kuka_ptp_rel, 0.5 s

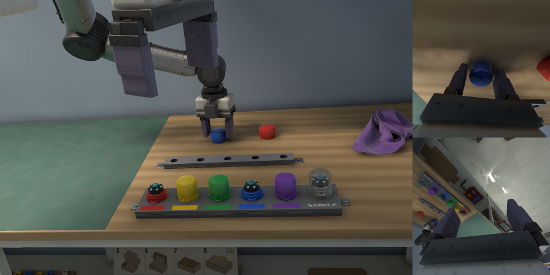R joints 79 11 -82 101 80 -97 89, 446 49 383, 0 0 -100, 0 -100 0, 94. L joints -41 26 35 93 43 -72 77, 92 587 28, 0 0 -100, 95 31 0, 54. Torso joints 550. Base. Camera 752 -289 500, -57 71 -41, 80 58 -11

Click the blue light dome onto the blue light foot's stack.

L: PTP_REL {A1 0.55, A2 -0.06, A3 -0.43, A4 -0.96, A5 -0.21, A6 0.55, A7 -0.29}
L: GRIP(34.7)
